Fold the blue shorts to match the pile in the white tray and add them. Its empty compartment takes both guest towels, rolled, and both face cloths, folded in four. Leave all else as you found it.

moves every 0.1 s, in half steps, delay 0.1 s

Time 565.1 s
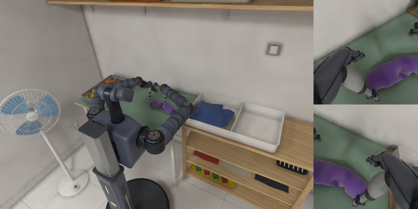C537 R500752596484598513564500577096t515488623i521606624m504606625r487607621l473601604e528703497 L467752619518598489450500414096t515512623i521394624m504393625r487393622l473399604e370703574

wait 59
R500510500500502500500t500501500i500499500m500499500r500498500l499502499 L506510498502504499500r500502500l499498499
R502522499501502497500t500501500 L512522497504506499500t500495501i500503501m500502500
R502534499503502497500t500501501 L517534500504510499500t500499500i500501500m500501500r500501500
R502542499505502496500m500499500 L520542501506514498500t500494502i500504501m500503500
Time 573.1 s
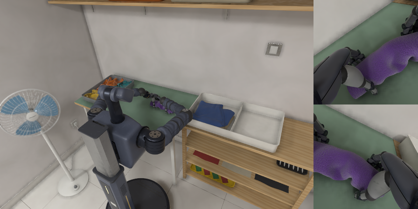C537 R501778596489598519566493574072t515504624i521588625m504592625r487592621l473591608e526716497 L473778619520598493437507423073t516497627i521410625m504407625r487407622l472409609e375715573

Rt500514500i500487500m500488500r500488500l500489500 Lt499498498i500512500m500512500r500512500l500511500
Rt500512500i500488500m500488500r500488500l500489500 Lt499492500i500511500m500512500r500512500l500510499
Rt500510500i500488500m500488500r500488500l500488500 Lt500489500i500512500m500512500r500512500l500511500
Rt500509500i500489500m500488500r500488500l500489500 Lt500489500i500513500m500512500r500512500l500511500
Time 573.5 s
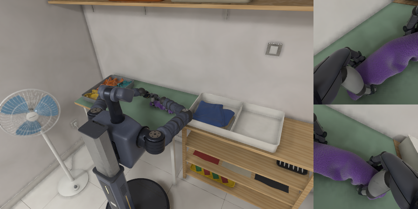C537 R501778596489598519566493574041t515519624i521573625m504576625r487576622l473575609e526716497 L473778619520598493437507423053t515492625i521424626m504423626r487423622l473425609e375715573

Rt500510500i500495500m500489500r500489500l500496500 Lt500490500i500511500m500512500r500512500l500505500
Rt500504500i500496500m500495500r500495500l500496500 Lt500489500m500506500r500505500l500504500
Rt500505500i500497500m500496500r500496500 Lt500488500m500505500r500504500
Rt500504499m500499500r500494500l500494500 Lt500496499i500503499m500502499r500505500l500504500
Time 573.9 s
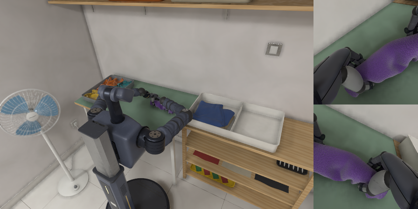C537 R501778596489598519566493574027t515524625i521566626m504566625r487565622l473567609e526716497 L473778619520598493437507423030t515480625i521435626m504434626r487434622l472434609e375715573

Rt501509498i500495499m500497499l500495500 Lt501494499i500507499m500505499r500510500l500509500
Rt501514497i500493498m500496499r500495500l500495500 Lt501490497i500510498m500507498r500510500l500509500
Li500509498
Lt501491498
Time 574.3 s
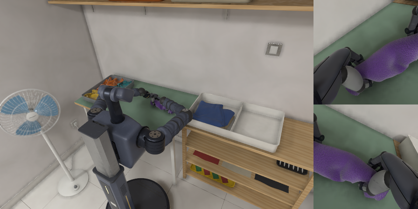C537 R500778596489598519566493574018t517530624i521562625m504564625r487560622l473560609e526716497 L473778619520598493437507423018t515474624i521441625m504440625r487443623l472443609e375715573

Rm500497499r501497499 Li499506498m500503499r500503499
Ll500501500
Rt499507498l500499500 Lt501492499m500503500r501503499
Rt499506498 Lt501493499i500506499r501503499l500501500
Rt498505499i499497500m500498500 Lt501494499i500505499r501504499l500501500
Rt498504499 Lt500495499i500505499m500503499l500502500
Lt500496499i500505499r500504499
Ri500497499r500497500l500499500 Li500504499
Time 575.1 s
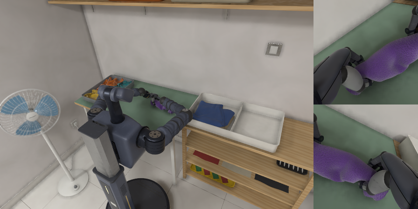C537 R501777596489598519566493574018t517530624i521562626m504563625r488559622l473559609e526716497 L473777619520598493437507423017t515474624i521442626m504441625r488446622l472446609e375715573

Rt498504499 Lt500496500m500502500l501501500
Rt498503500i500498500 Lt500496500
Lt500496500
Rt498503500m500499500 Lm500503499r500503500l500501500
Rm500498500r500497499l500499500
Ll500501500
Rt499505499
Ri500497499
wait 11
Rt499509498i500496499m500497499 Lt500491498i500506499m500503499
Rt499511498i500495499 Lt501489498i500507499m500504499
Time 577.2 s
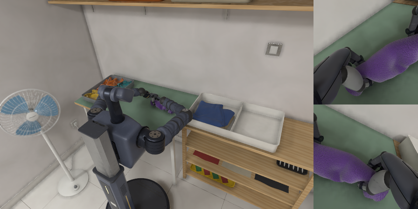C537 R501778596489598519566493574019t517528625i521561626m504562626r487557622l473557609e526716497 L473777619520598493437507423018t515476625i521443626m504443626r487448623l473448609e375715573

Lr501503499
Rt499511498m500497499r500497499l500499500 Lt501489498i499507498l500501500
Rt499511497i500495498m500496499 Lt500488498i499507498m500505499r501504499l500502500
Ri500494498r501496499
Li499508498
Lt501487497m501505498r500504499l500501500
hold
